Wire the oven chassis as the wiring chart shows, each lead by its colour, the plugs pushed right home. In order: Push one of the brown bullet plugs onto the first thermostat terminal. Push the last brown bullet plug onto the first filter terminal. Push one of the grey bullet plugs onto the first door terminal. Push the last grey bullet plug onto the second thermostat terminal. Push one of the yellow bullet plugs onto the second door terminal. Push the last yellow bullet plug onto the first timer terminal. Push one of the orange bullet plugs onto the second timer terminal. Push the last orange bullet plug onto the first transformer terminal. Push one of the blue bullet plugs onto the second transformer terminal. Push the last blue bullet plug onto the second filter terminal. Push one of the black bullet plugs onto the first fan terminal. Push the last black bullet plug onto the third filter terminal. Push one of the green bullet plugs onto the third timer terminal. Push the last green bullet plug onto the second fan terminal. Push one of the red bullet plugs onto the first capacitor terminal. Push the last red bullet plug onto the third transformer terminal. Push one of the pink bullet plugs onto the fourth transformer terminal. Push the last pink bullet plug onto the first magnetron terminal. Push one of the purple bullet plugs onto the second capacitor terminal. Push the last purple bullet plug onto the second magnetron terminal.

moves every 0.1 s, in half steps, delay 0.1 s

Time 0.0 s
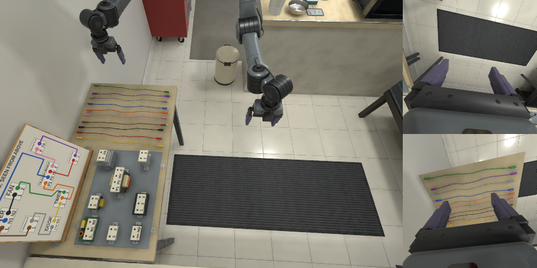C564 R386683438500600500600500495094e413636523 L557679347500600500600500494094e545636432

hold
L499498497498502499500
L501492485496508494500
L502480465493518487500
L503464441486528479500
L498448419479540470500
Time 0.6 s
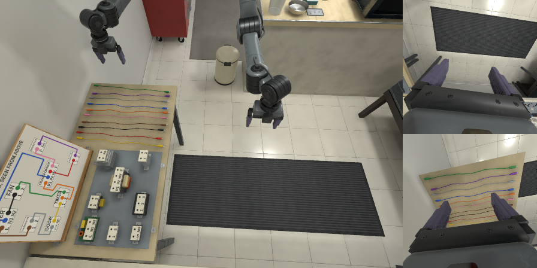C564 R386683438500600500600500495094e413636523 L557676341507600495599493485094e545635430

L493434398477552462500
L482416379471560454500
L465398368468570448500
L445388365468578444500
L421382367467584441500e524452456
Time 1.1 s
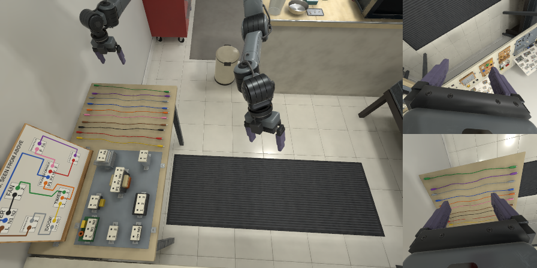C564 R386683438500600500600500495094e413636523 L551653310534585459564447444094e549626420

L400386378468588439500e528448458
L385402400473592437500e527444460
L374424421480592438500e528440462
L377450447486590439500e529440465
L388482473494586441500e530440472
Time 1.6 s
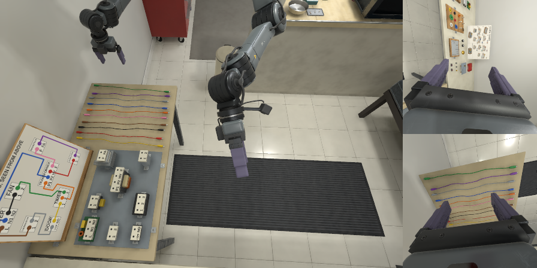C564 R386683438500600500600500495094e413636523 L522627282519551416470422445094e555611407

L409512495501580445500e530440477
L436532512507574450500e530442481
L465546525513564455500e528446485
L488554532518554460500e524450488
L506554537520544465500e521456490
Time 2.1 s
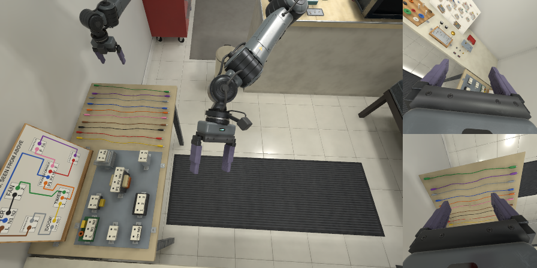C564 R386683438500600500600500495094e413636523 L503633283485555418413453485094e563595401

L518548536520534474500e518464496
L523538530517526479500e512470495
L520528523513518484500e510480498
L513516515508510493500e505488498
L505508507505504498500
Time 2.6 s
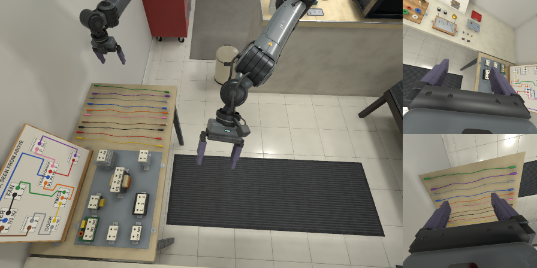C564 R386683438500600500600500495094e413636523 L508644291478570432403474504094e567586399

hold
hold
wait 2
L498498499
L487494503500504500500
L465486507500512500500
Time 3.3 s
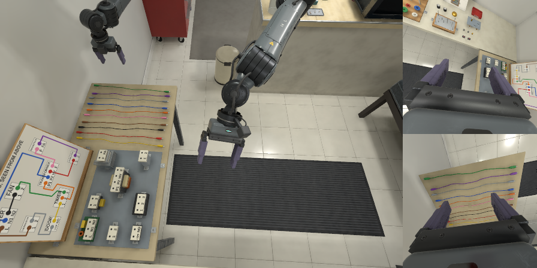C564 R386683438500600500600500495094e413636523 L508644292478571433403474505094e567585399

L439476514501522498500e485476486
L416466525502530496500e479464480
L399458537502538496500e476462481
L385454552504548493500e470452480
L381450568505554489500e461438476
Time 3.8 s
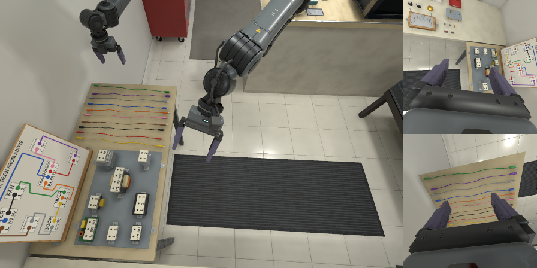C564 R386683438500600500600500495094e413636523 L483634301460573444409478536094e561575394

L384450585507556486500e459428479
L398456601510558480500e454422481
L418462613513560475500e448412487
Re500502500 L443466619515558470500e445406493
L473472621518554464500e444406501
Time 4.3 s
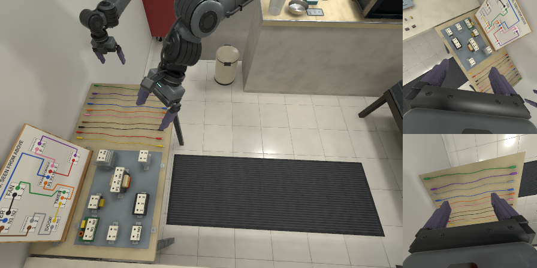C564 R386684438500600500600500495094e413636523 L459624326453584473434487574094e551558391

L500472616520548461500e444400510
L528474608520540456500e444400519
L550470597521532454500e445404526
L567466585521522454500e448410532
L574460575518514455500e450416538
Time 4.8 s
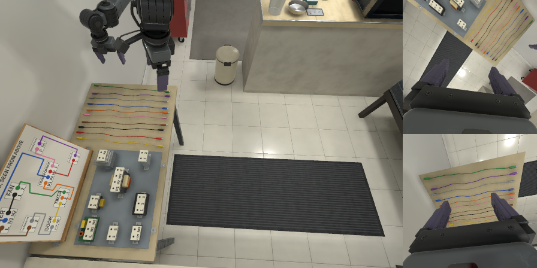C564 R386683438500600500600500495094e413636523 L465615355485599503463492593094e537531394

L578454564517508457500e452424543
L573452555515500461500e454434542
L566452547513496466500e460444540
L558456540510494471500e465452538
L546462532507492477500e470464532
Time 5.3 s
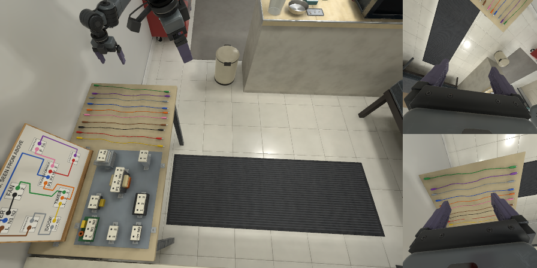C564 R386683438500600500600500495094e413636523 L486602372523596517462493592094e524509407

L535468524506492483500e476474526
L523478516504494488500
L512488508
hold
L500500500501500498500
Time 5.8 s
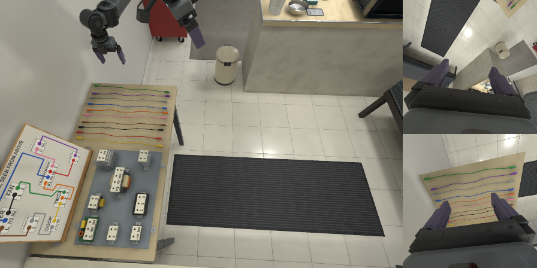C564 R386683438500600500600500495094e413636523 L492597376531593520457494590094e522505412

hold
hold
B500500498
B500500490
B500500477
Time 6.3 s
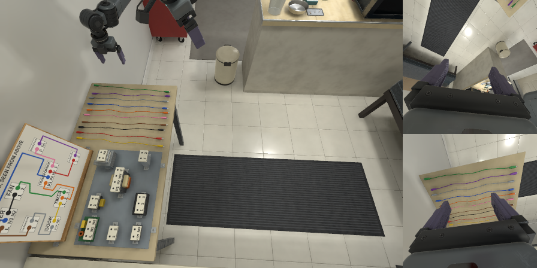C564 R385683439500600500600500493094e414636523 L490597375532593520458494591094e520505411

B500500463
B500500450
B500500440
B500500434
B500500430
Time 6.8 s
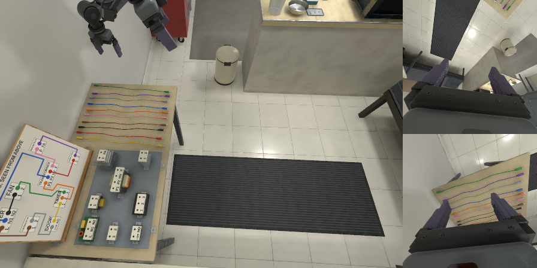C564 R378683455500600500597500477094e420636531 L471597374535593515474494597094e508505405

B500500429
B500500432
B500500438
B500500446
B500500456
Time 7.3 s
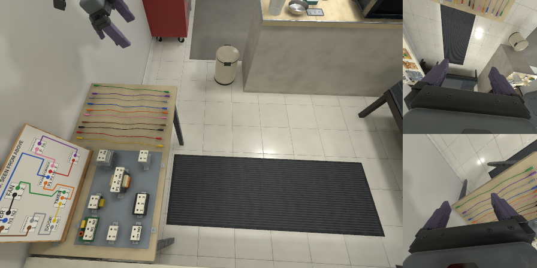C564 R373683479500600500588500452094e433636543 L442597377537593505500494600094e486505398

B500500470
B500500484
hold
hold
hold
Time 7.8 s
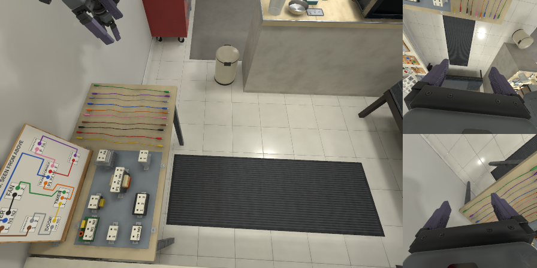C564 R373683487500600500584500446094e439636547 L434597380538593502508494600094e477505397

hold
hold
E508498
E530491
E561480
E594470
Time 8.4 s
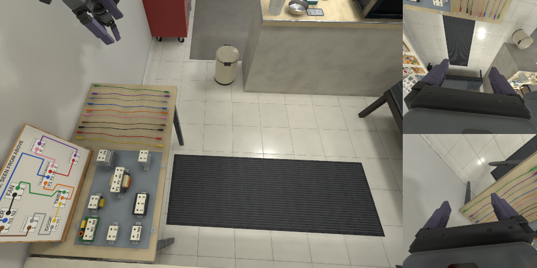C564 R373683487500600500584500446094e439636547 L434597380538593502508494600094e477505397

E619462
E633458
E631459
E615464
E586473
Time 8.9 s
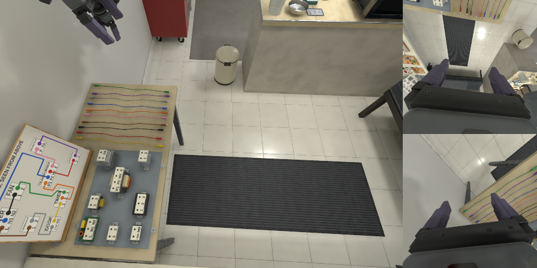C564 R373683487500600500584500446094e439636547 L434597380538593502508494600094e477505397

E551484
hold
hold
hold
hold
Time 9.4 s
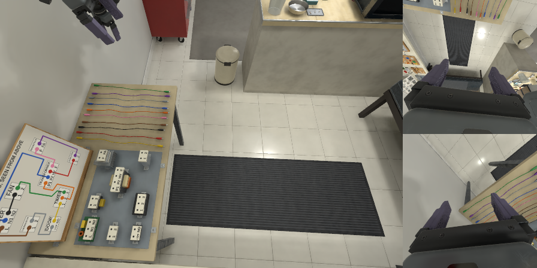C564 R373683487500600500584500446094e439636547 L434597380538593502508494600094e477505397

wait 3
R498500494498498501500
R494498479497490502500
R488496459495482507500
R482494438493472511500
R478490420490464513500
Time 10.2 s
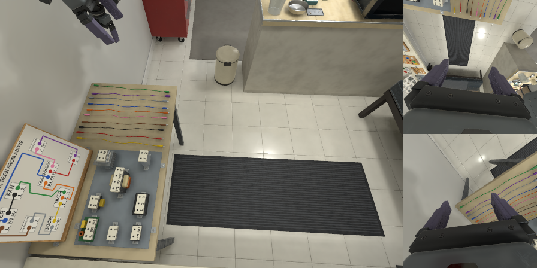C564 R370683478495600496591502458094e435638544 L434597380538593502508494600094e477505397

R476484402488456517500
R475476385486446521500
R477468370485440527500
R483458358485434532500
R488450352486428537500
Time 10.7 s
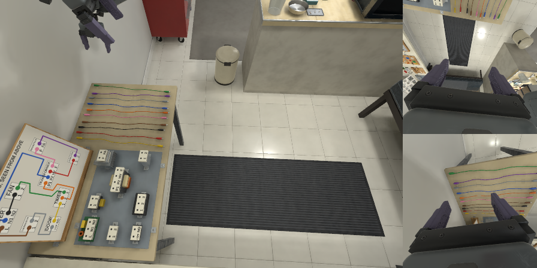C564 R364675446480595478597522508094e418645534 L434597380538593502508494600094e477505397

R497442347487424541500
R505436348489422544500
R515434354490418549500
R524434362492418552500
R529440375496420554500
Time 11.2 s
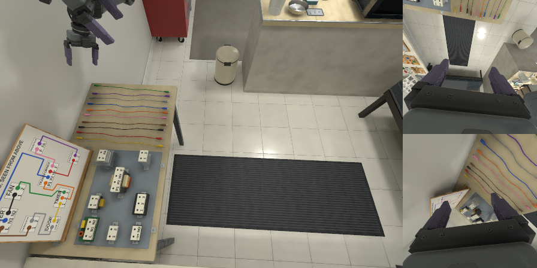C564 R365660409469582452557557560094e398646521 L434597380538593502508494600094e477505397

R532446388499420557500e414474443
R534456404503422559500e418466447
R529468421506428559500e419460452
R521478436509432557500e423454457
R513488452512436554500e429450462
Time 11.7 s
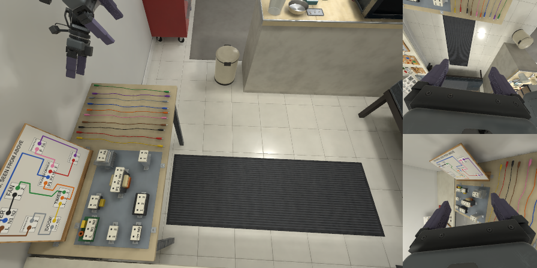C564 R373648382470567432470561573094e373637505 L434597380538593502508494600094e477505397

R503498465515442552500e434448468
R491506476517450548500e441448473
R482508486516456543500e448448480
R475510494517462538500e455452485
R472512499518470532500e462456487
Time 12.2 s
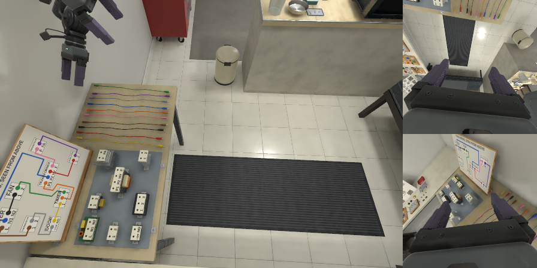C564 R371649374474565429415520549094e353620496 L434597380538593502508494600094e477505397

R470510501515476526500e470462491
R474508503512480521500e475468494
R478506505511484517500e482476496
R482504504509490511500e489484496
R491502502504496505500
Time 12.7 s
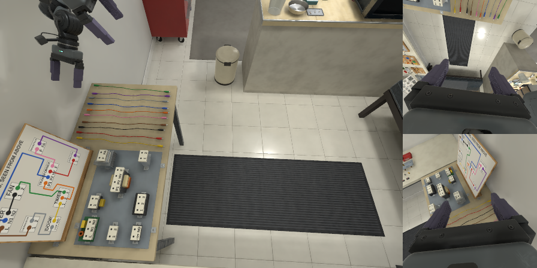C564 R364651375474568432406499535094e347613494 L434597380538593502508494600094e477505397

hold
hold
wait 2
R503500498501498502500
R509498493502492503500
R519496485502486506500e496488485
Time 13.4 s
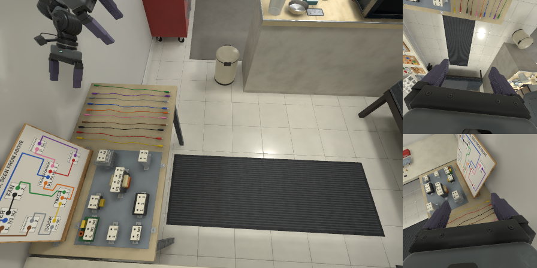C564 R364651375474568432405496532094e347611493 L434597380538593502508494600094e477505397

R527496479503480508500e494482477
R533494474505472509500e495478468
R539494472507466512500e494474464
R543494471508462517500e497466457
R546492471510458520500e496460452
